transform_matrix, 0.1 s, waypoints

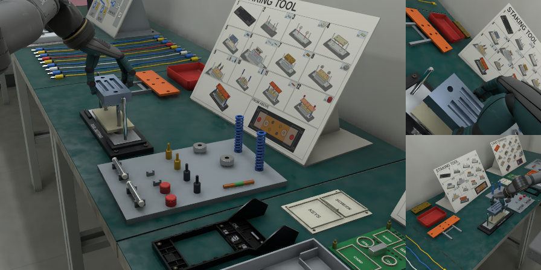R 432 57 105, 1 0 -100, 100 -1 1, 50, tips 13 8 105, 18 70 105, 3 70 105. Base. Camera 176 -867 434, 41 81 -42, 89 -45 1
matrix: 0.012 1.000 0.007 0.432 1.000 -0.012 0.002 0.057 0.002 0.007 -1.000 0.105; gripper: 0.050; thumb: 0.013 0.008 0.105; index: 0.018 0.070 0.105; middle: 0.003 0.070 0.105
base: 0.000 0.000 0.000

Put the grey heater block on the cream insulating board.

matrix: 0.013 1.000 0.007 0.434 1.000 -0.013 0.002 0.057 0.002 0.007 -1.000 0.098; gripper: 0.035; thumb: 0.015 0.034 0.100; index: 0.017 0.052 0.103; middle: 0.003 0.060 0.103
